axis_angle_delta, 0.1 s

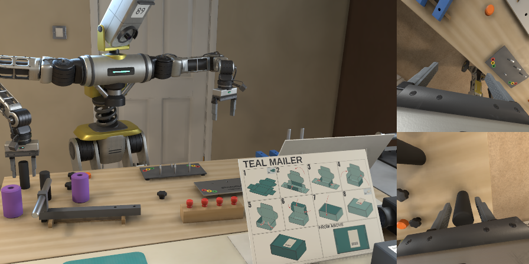R 206 -423 57, 0 -1 -100, -27 -96 1, 56. L 301 394 211, 0 0 -100, 25 -97 0, 110. Base. Camera 1766 -696 670, -80 53 -28, 54 84 4

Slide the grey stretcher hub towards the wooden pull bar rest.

right position: 0.0 0.0 2.0; rotation: 0.08 -0.38 0.92 0.1
left position: 0.8 -3.0 -1.6; rotation: 0.00 0.00 -1.00 3.4
base: 0.0 0.0 0.0
